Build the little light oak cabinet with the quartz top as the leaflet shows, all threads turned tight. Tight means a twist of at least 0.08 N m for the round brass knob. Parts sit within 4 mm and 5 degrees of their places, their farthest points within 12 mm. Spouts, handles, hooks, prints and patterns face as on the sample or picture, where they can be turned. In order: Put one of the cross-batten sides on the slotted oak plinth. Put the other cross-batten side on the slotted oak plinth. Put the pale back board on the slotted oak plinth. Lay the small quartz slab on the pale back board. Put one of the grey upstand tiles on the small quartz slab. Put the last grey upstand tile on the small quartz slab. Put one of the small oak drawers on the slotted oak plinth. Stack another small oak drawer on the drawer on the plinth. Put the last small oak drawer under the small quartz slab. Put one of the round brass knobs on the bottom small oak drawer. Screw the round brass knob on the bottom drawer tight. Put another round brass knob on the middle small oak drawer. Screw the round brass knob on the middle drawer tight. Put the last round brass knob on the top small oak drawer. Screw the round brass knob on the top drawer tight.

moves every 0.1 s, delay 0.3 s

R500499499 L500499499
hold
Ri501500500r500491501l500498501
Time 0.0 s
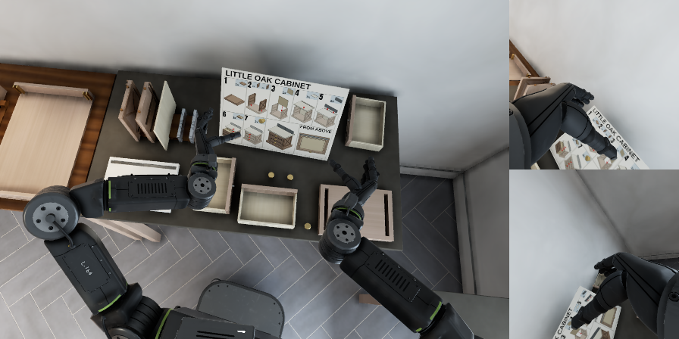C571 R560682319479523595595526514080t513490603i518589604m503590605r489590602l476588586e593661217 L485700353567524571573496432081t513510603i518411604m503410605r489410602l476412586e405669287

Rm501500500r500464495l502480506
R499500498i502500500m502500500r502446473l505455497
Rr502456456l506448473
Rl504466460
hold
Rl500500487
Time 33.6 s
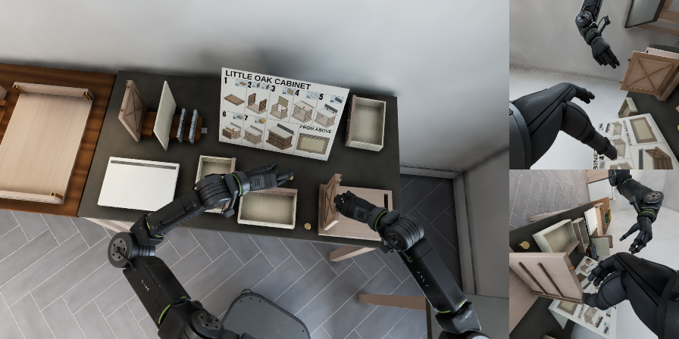C571 R575743311503576564402491515021t513522605i519556605m505556605r491534556l482533550e628719214 L519727328536571561407536513081t513511603i520411604m505411605r491466556l482467551e423736275

R549487457502517513500e519496437
R549487457502519511500
R549486457502520508500
R548486458502520505500
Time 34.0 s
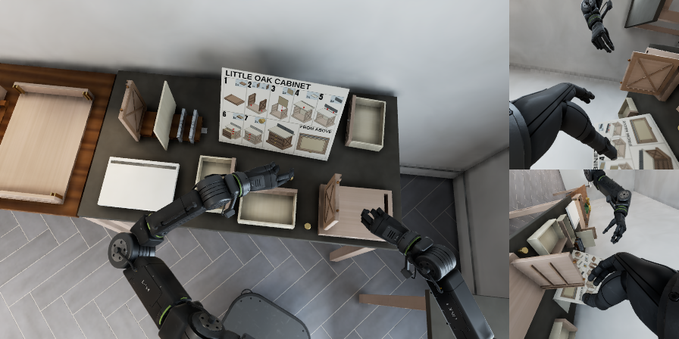C571 R590739297498575566409471530021t513522605i519556605m505556605r491534556l482533550e637722194 L519727328536571561407535513081t513511603i520411604m505411605r491467556l482467550e423736275

R548486458501520503500
R547487458501520500500
R547487458500520498500
R546487459500519496500
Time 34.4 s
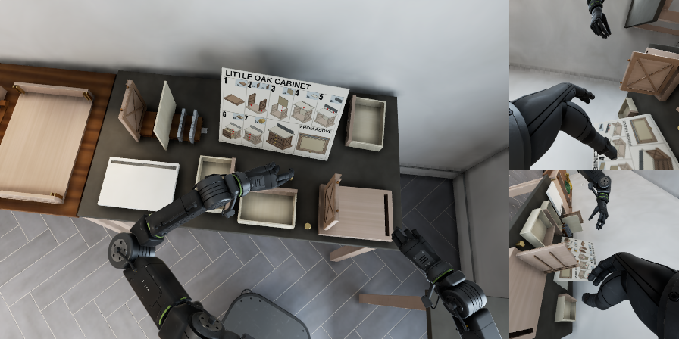C571 R608734283506573568422461549021t513522605i519556605m505556605r491534556l482533550e642719172 L519727328536571561407535513081t513511603i520411604m505411605r491467556l482467550e423736275

R542487463500517495500
R535489469500514494500
R524492478500510495500
hold
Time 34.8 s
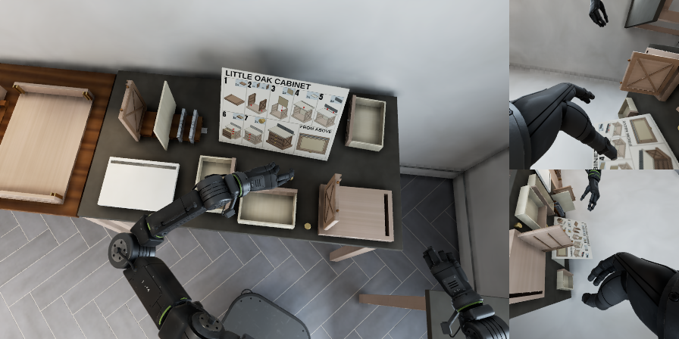C571 R625730269523572565436461566021t513522605i519556605m505556605r491534556l482533550e640714153 L519727328536571561407535513081t513511603i520411604m505411605r491467556l482467550e423736275

hold
hold
hold
hold
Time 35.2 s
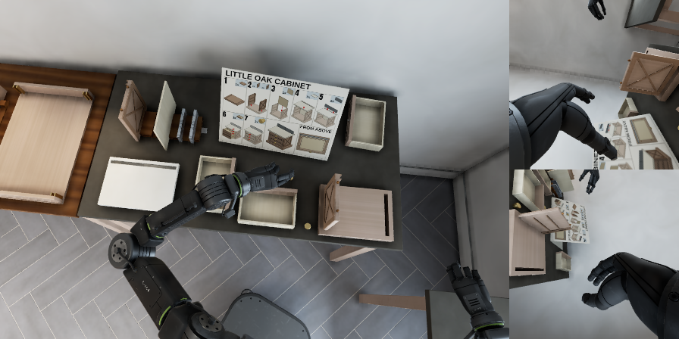C571 R635727260535571561443464574021t513522605i519556605m505556605r491534556l482533550e637712143 L519727328536571561407535513081t513511603i520411604m505411605r491467556l482467550e423736276

hold
hold
R498500500
hold
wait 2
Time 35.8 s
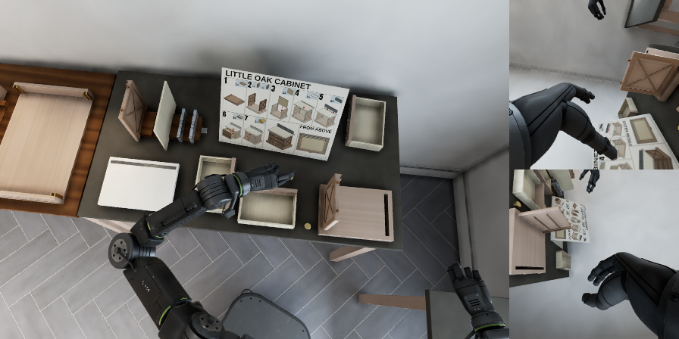C571 R635727260536571561443465574021t513522605i519556605m505556605r491534556l482533550e637712143 L519727328536571561407535513081t513511603i520411604m505411605r491467556l482467550e423736276

hold
B500502501
B501509503
B503518506
B504529508
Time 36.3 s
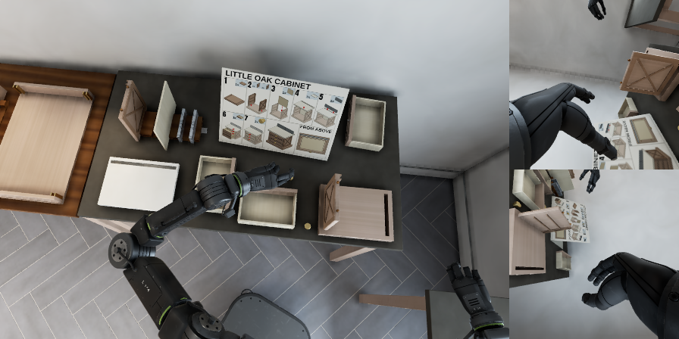C571 R635727260536571561443465574021t513522605i519556605m505556605r491534556l482533550e637712143 L519727328536571561407535513081t513511603i520411604m505411605r491467556l482467550e423736276

B505538511
B506547514
B508554517
B508560519
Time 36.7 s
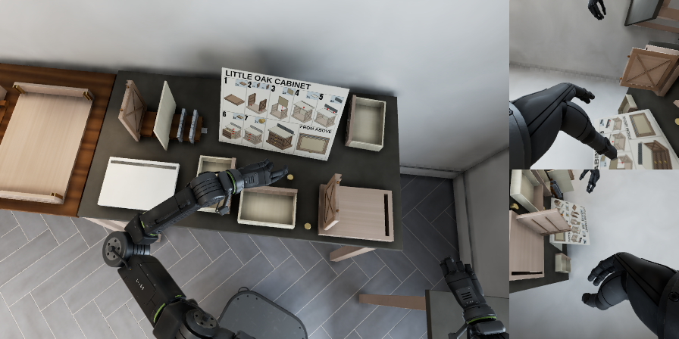C571 R631727264535571562442464573021t513522605i519556605m505556605r491534556l482533550e633712150 L515727330535571561407535512081t513511603i520411604m505411605r491467556l482467550e416736278

B508564520
B508568521
B509570522
B509571523
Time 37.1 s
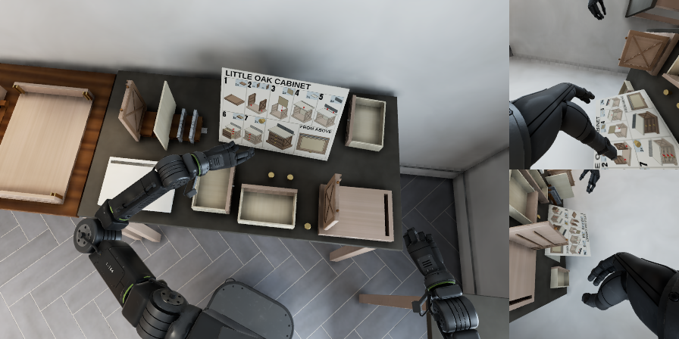C571 R608727285532571563439464571021t513522605i519556605m505556605r491534556l482533550e617712168 L488727345532571563407535508081t513511603i520411604m505411605r491467556l482467550e395736287

B509570522
B509568521
B509564520
B508559519
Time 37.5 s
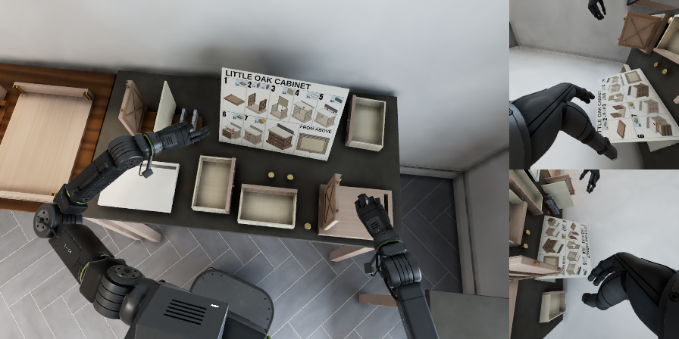C571 R582727305528571565435464567021t513522605i519556605m505556605r491534556l482533550e595712192 L459727359529571564406535503081t513511603i520411604m505411605r491467556l482467550e366736297

B507552516
R502500497500500500500 B506545514
B505536511
B503527509
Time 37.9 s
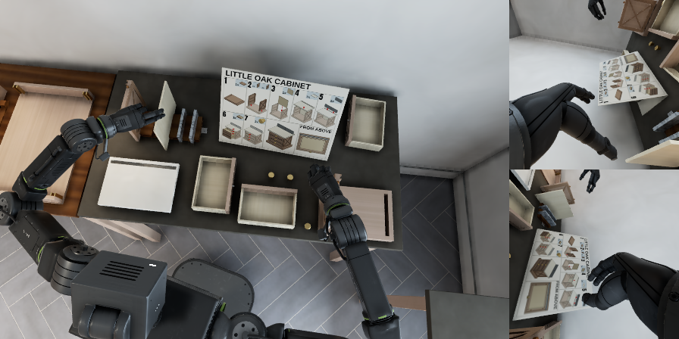C571 R549727328524571566431465563021t513522605i519556605m505556605r491534556l482533550e573712213 L423727374524571566407536496081t513511603i520411604m505411605r491467556l482467550e338736305

B502517505
hold
hold
hold
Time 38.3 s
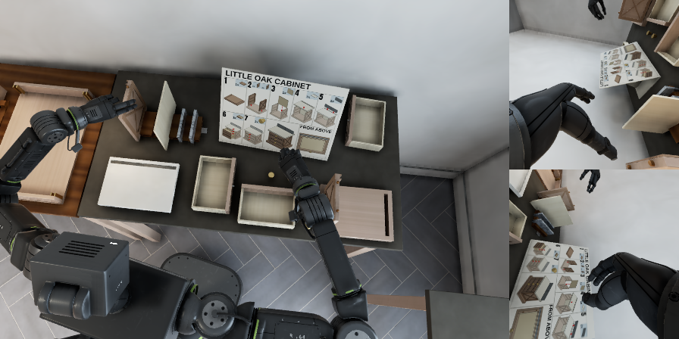C571 R531727339522571567428465561021t513522605i519556605m505556605r491534556l482533550e559712225 L403727380522571567407536493081t513511603i520411604m505411605r491467556l482467550e321736309

L499506505500502504500t500495501i500508501m500506500 B500501500
L494516513500504507500t500489501i500514501m500511500
L491527523500507513500t500489501i500514501m500512500
L490534529500508516500t500487500i500511500m500512500
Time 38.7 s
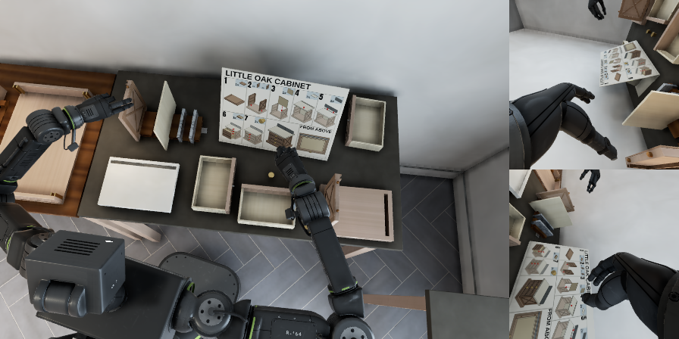C571 R530727340522571567428465560021t513522605i519556605m505556605r491534556l482533550e557712226 L402727381522571567407535493081t513511603i520411604m505411605r491467556l482467550e320736309

L492537532500509519500t500488500i500511500m500512500
L492537531500509519500t500488500i500511500m500512500
L492532527500508517500t500487500i500511500m500512500
L493525521500507514500t500489500i500505500m500510500
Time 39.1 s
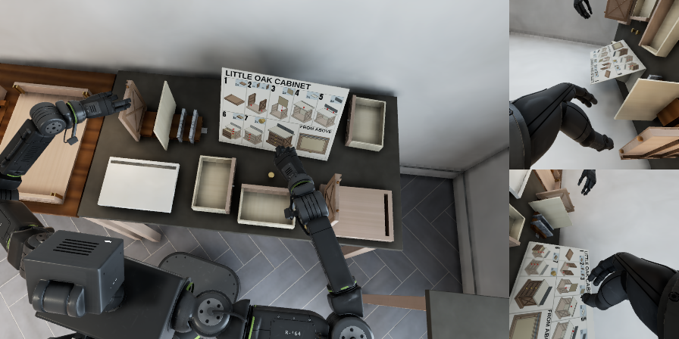C571 R529727340522571567428465560021t513522605i519556605m505556605r491534556l482533550e557712226 L399735388517573566403524499061t513498605i520426606m505423605r491467556l482467550e322737313

L495515513t500497500i500505500m500505500
Lt500497500m500504500
L499501500t500496499i500504499m500503499r500500499
Lt502479494i499511497m500510496r500500498l500500498
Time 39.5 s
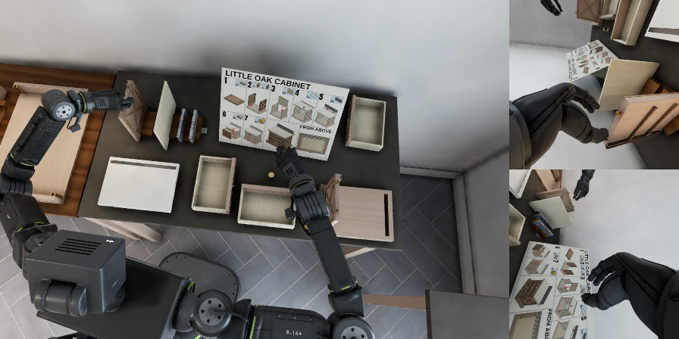C571 R530727340522571567428465560021t513522605i519556605m505556605r491534556l482533550e557712226 L397747398509576564400503509033t513484605i520439606m505438605r491467556l482467550e329739319

Lt500498500i500501500m500501500r500500499l500500499
Lt500504501i500497501m500498501
Lr500500501l500500501
L499499500
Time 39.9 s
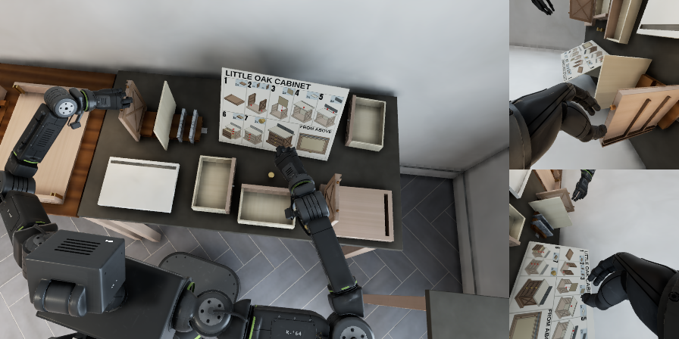C571 R529727340522571567428465560021t513522605i519556605m505556605r491534556l482533550e557712226 L396749399507577564401500511025t513480604i520443605m505442605r491467556l482467550e330740320

L498499500
hold
hold
hold
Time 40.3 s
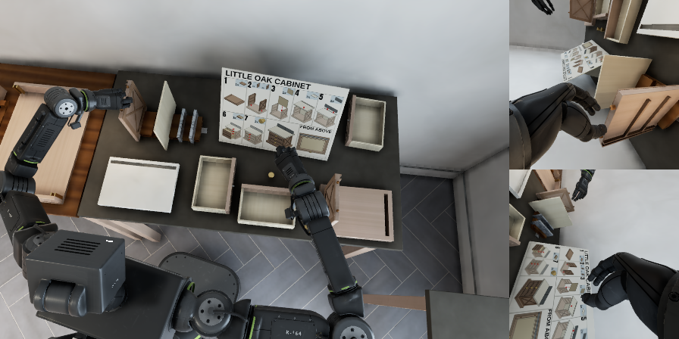C571 R530727340522571567428465560021t513522605i519556605m505556605r491534556l482533550e557712226 L396749399507577564401500511025t513480604i520442606m505442605r491467555l482467550e330740320

L499508501
L499516503
L499523504500501500500
L500525505
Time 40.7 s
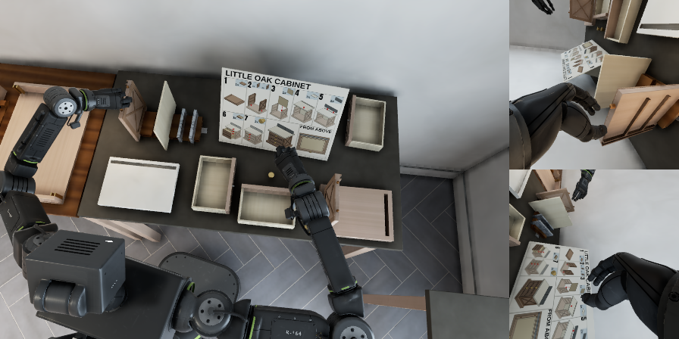C571 R530727340522571567428465560021t513522605i519556605m505556605r491534556l482533550e557712226 L396748399507577564401500511026t513480604i520442606m505442605r491467555l482467550e330740320

L500525505
L500523504
L500515502
L500508500
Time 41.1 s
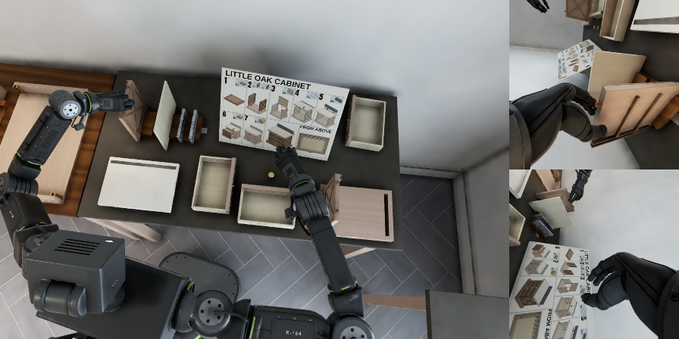C571 R530727340522571567428465560021t513522605i519556605m505556605r491534556l482533550e557712226 L396756401508577564401500512026t513480604i520442606m505442605r491467555l482467550e331742319

hold
hold
hold
Lt500497500i500504500m500502500
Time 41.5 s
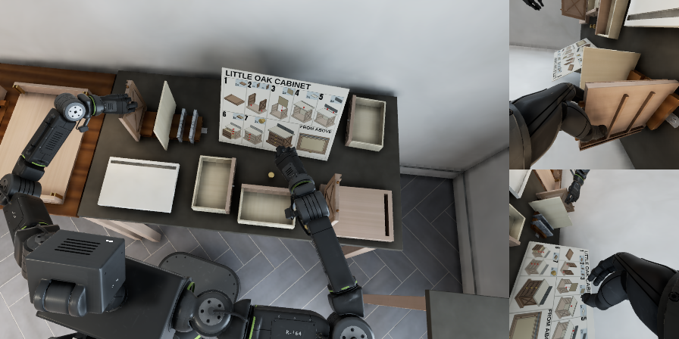C571 R529727340522571567428465560021t513522605i519556605m505556605r491534556l482533550e557712226 L396762403508577564401500512026t513480604i520442606m505442605r491467555l482467550e332744319

Lt500495500i500506500m500505500
hold
Lt500495500i500506500m500505500
Lt500496500i500506500m500505500
Lt500496500i500506500m500505500
Lt499496500i500507499m500505500
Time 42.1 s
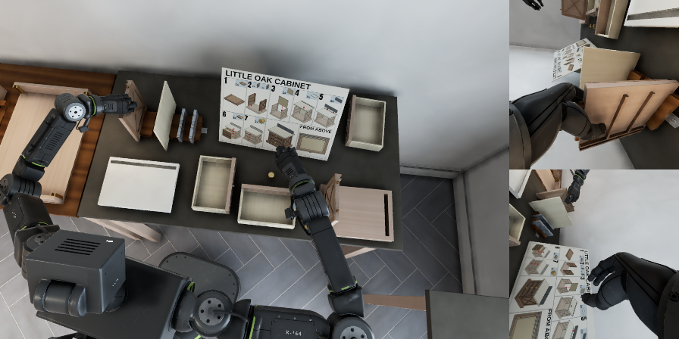C571 R530727340522571567428465560021t513522605i519556605m505556605r491534556l482533550e557712226 L396762402508577564401500512018t513476604i520447606m505446605r491467555l482467550e332745319

Lt499500500i500501499m500505500
Lm500505500
Lt500493498i499504499m500501499
Lt501484495i499508498m500503497r500499498l501500498
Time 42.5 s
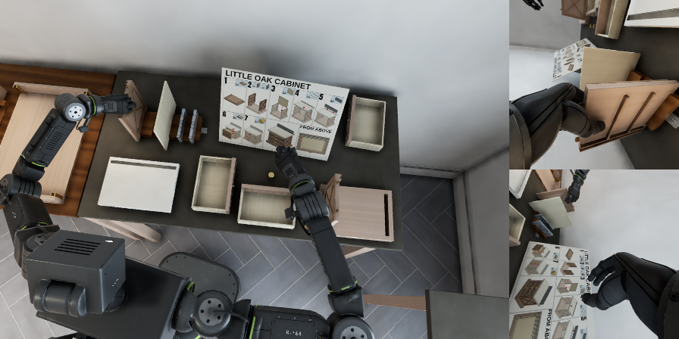C571 R530727340522571567428465560021t513522605i519556605m505556605r491534556l482533550e557712226 L396762402508577564401500512010t513474605i520451606m505451605r491467555l482467550e332745319

Lt502478492i498511496m499506495r500500497
L500497499t502479492i498511495m499508495
L500488499i497512495r500500498l501500498
L499477499m500508497r500500498
